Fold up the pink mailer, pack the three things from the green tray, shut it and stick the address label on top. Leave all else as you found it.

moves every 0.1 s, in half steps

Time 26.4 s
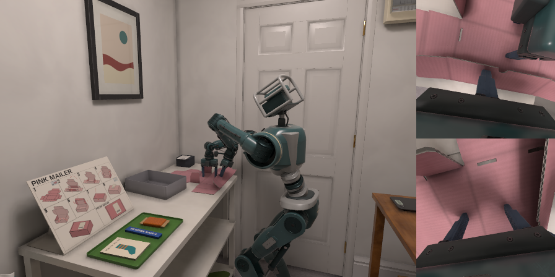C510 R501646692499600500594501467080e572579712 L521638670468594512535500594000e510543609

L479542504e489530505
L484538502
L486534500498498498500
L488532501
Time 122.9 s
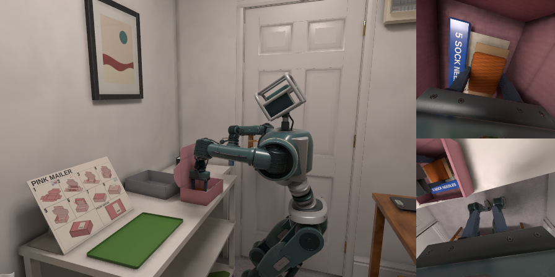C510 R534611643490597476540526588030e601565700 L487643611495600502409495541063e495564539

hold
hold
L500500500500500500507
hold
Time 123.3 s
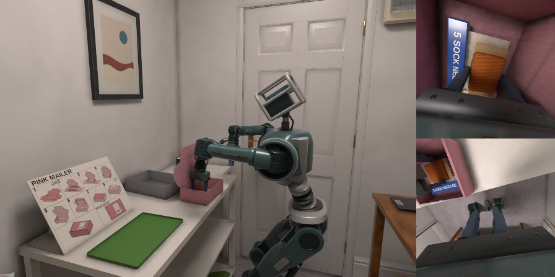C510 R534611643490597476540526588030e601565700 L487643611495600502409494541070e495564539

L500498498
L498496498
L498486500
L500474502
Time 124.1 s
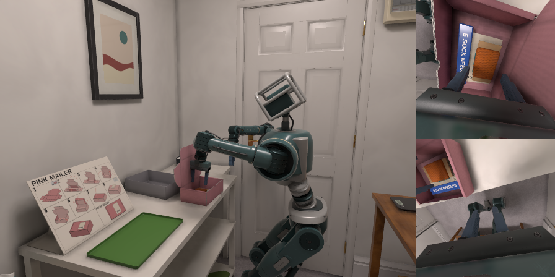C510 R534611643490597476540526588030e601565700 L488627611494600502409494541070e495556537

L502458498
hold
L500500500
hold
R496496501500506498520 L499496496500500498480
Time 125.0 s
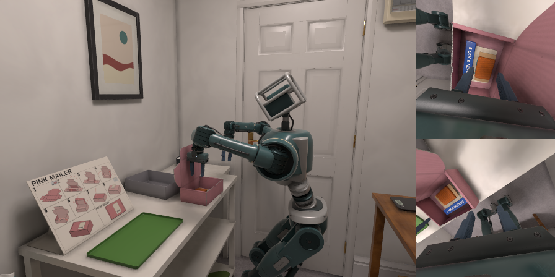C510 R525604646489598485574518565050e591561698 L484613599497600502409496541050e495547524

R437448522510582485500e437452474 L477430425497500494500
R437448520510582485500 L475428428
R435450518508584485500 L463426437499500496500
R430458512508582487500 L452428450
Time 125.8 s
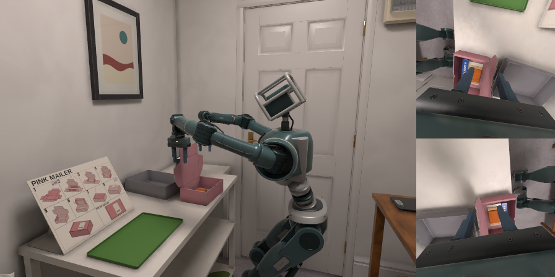C510 R493590650502600496593497464050e560548680 L463591582504600502409502542050e496543514

R470514498498510502500 L476514511
R484508500 L487508506
R492504499500500500500 L494504503
hold
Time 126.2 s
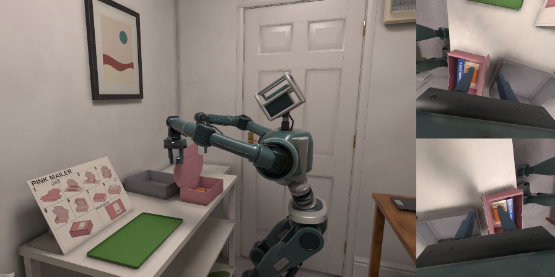C510 R488592649501600496591497459050e557550677 L459593584504600502409503542050e495545518

hold
hold
R500522502500500500460 L498522500500500498460
R500542502500500500460 L498542500500500498460
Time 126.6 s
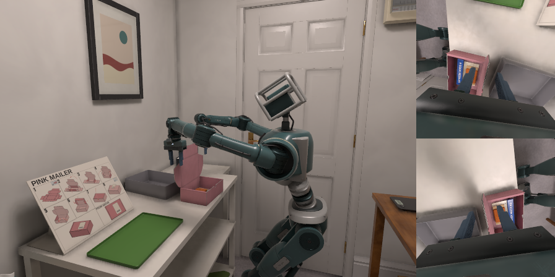C510 R488596650501600496591497459045e557550677 L459596584505600502409503542040e495546518

R500538502500500500460 L498538500498502500460
R500520500500500500460e502502502 L500520500500502500464
R500508500 L500506500
hold
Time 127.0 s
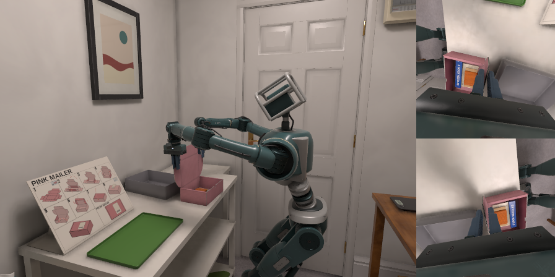C510 R488600650501600496591497459009e557552678 L459600584505600502410503543004e494548518

R500500500
R502500500500502500500 L502500500500496500500
R506500497500520500500 L506500499498480500500
R511500493500538500500 L513500496498462500500e505486489
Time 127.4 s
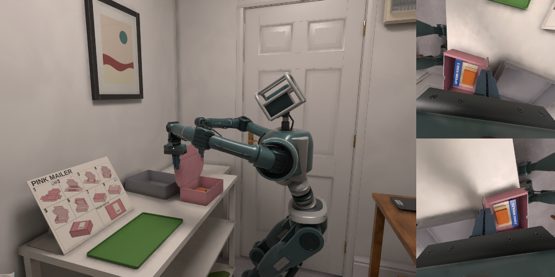C510 R489600649501600496587497450002e557552679 L460600583505600502406504533001e494548517

R518500488502556500500 L521500495500444502500
R520500482504568502500 L527500497500432504500
R521500478503576504500 L530500502501422504500
R519500474501582504500e512482503 L532500504501418504500
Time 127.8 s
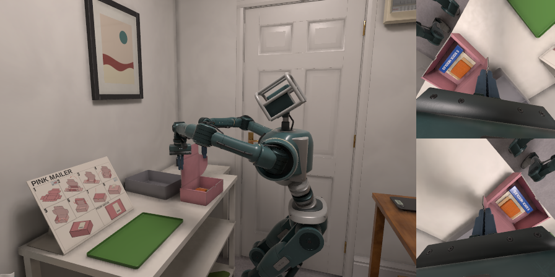C510 R493600645497600498550500413002e561550681 L466600583500600503402500480001e496544512

R518502470501584506500e512478501 L533502508503418506500
R516502468503582510500 L535504510507418509500
R514504467502580514500 L533504512511418509500e515470490
R510506467500578516500 L531506514511422509500
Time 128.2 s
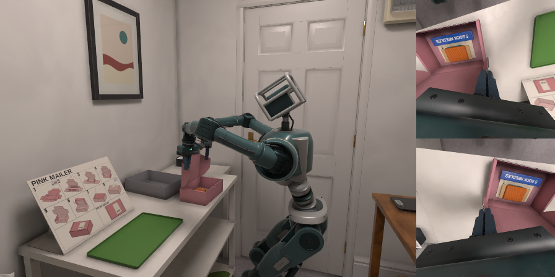C510 R497601639489599504491503400002e563546681 L473601585490599506431497427002e498538509

R510506469500572518500 L529506514513430510500
R509508473500560520500 L527508511517440512500
R513512477501542526500 L526512505518458518500
R520516482507526529500 L526516499517474524500
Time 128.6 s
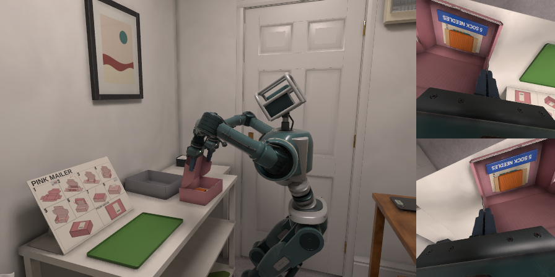C510 R499603633474596512453498412002e564543681 L479603586474596512464502407001e501533507

R526520485512512534500e515486506 L527520491516488530500
R528526487514504536500e512490503 L528526487516496534500
R528532489516500536500 L526530487516500536500
R525532491516496534500 L524532487514502536500
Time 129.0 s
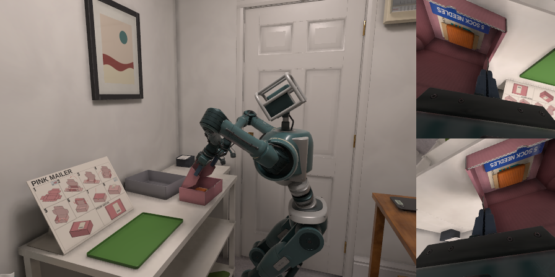C510 R505609630450583523452496412002e566541681 L485609583450583524465505407002e504529504

R523532493516494532500 L520530488510504533500
R519528494515494526500 L513526490508504529500
R510516497508496515500 L507516495504502517500
Le499498508
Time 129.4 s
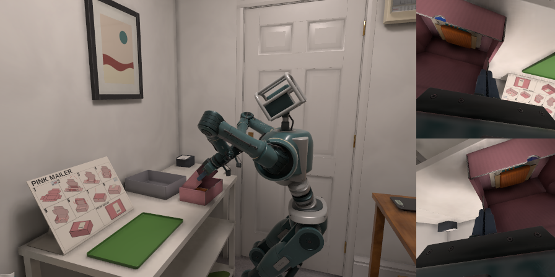C510 R509614629437572529456497410002e563544680 L488614582437572530461504408002e502531507

R500500500500500502500
hold
hold
L500500500500500500540
L500500500500498500540
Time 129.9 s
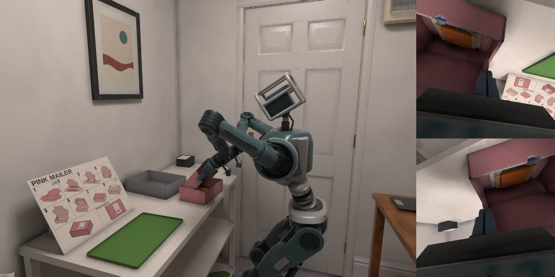C510 R509613629437572529456497410002e562544680 L488614582437572530461504408002e503531507

L500500500500498500540
L500500502500500500540
L500500500500500500540
L500500500500500500540
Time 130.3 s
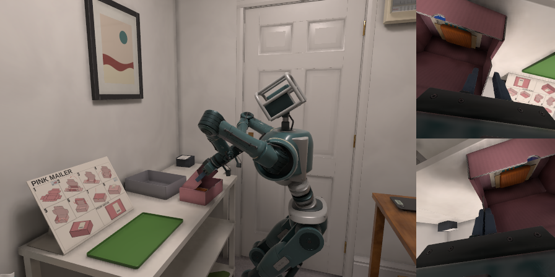C510 R509614629437572529456497410002e562544680 L487614582437572529461504408037e502531507

L500500500500500500540
L500500500500500500540
L500500500500500500534
hold
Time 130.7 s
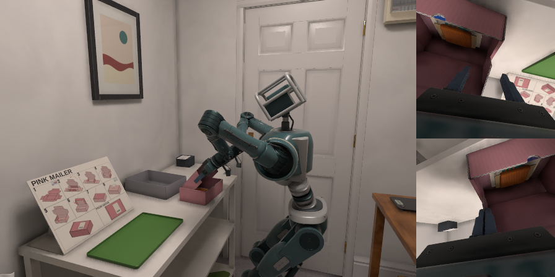C510 R509614629437572529456497410002e562544680 L487614582437572529461504408073e502531507

hold
hold
L504502499497500494500
L522510487484504470500e497512471
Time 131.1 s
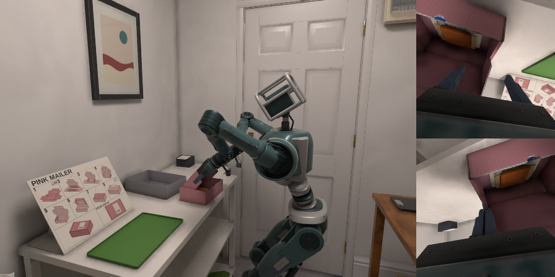C510 R509614629437572529456497410002e562544680 L488614582438573529461503408089e503531507

L541516475470508448500e484540448
L528510451474510452500e489552428
L499500425483510472500
L477490412487520476500
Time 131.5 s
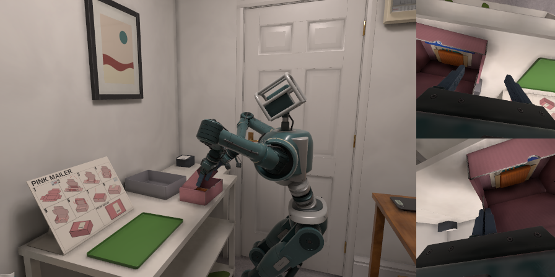C510 R509614629437572529456497410002e562544680 L492615571465592517456499410089e502539492

L467482411484536470500
L474466432487554472500
L495444461496572485500
L508434483503584494500
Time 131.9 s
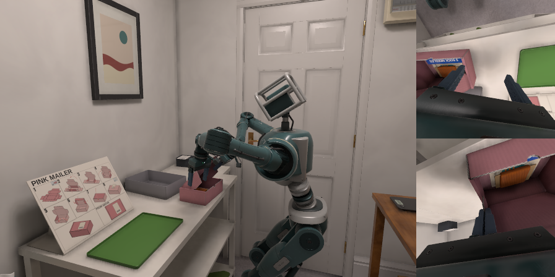C510 R509614629437572529456497410002e562544680 L487607557488598518425503434089e508545473

L513436494504586497500e515502478
L520446517508584499500
L532454550512584501500
L541464576516582504500
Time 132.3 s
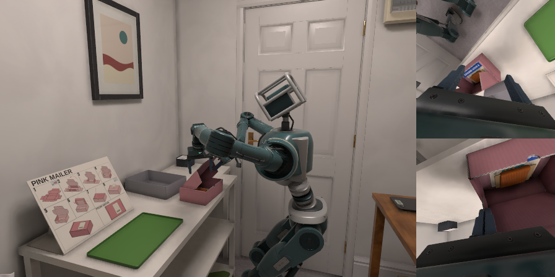C510 R509613629437572529456497410002e562544680 L492595561504596527401506492089e509545473

L545472590519578506500
L543480590517562506500e470488561
L540490584512542503500
L537498577506522503500
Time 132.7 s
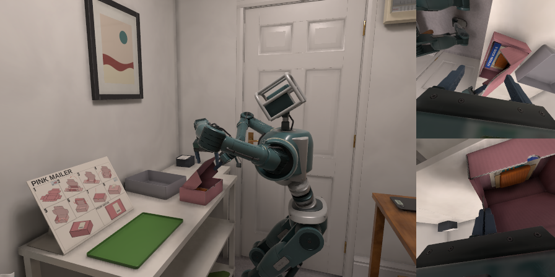C510 R509613629437572529456497410002e562544680 L502590579515593533408501539089e502543486

L534506571502508500500
L528508566502502500500
L525508559
L521506545e497486542
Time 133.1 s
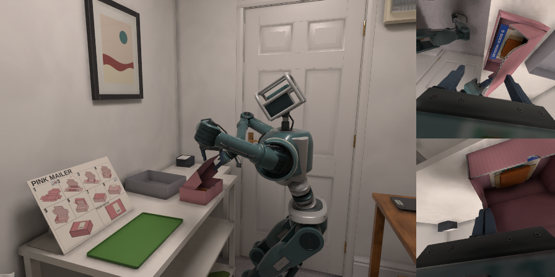C510 R509614629437572529456497410002e562544680 L509592594516593534410500543089e499541500

L513504526
L505502511
hold
L500500500
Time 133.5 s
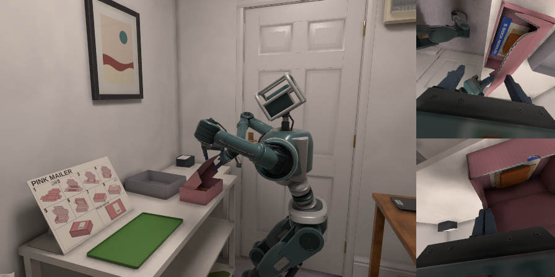C510 R509614629437572529456497410002e562544680 L510593597516593534409500542089e499539503

hold
hold
R500500500498500502540
R500500500498500502540
R500500500500500500540
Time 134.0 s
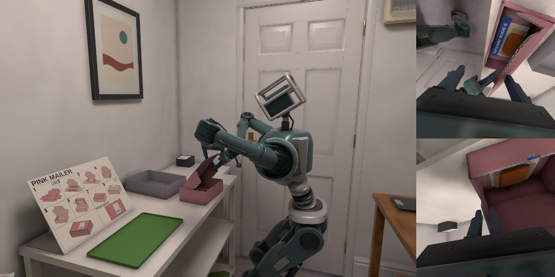C510 R509614629437572528456496410020e563544680 L510592597516593534409500542089e499539503

R500500500500500500540
R500498500500500500540
R500500500500500500540
R500500500500500500537
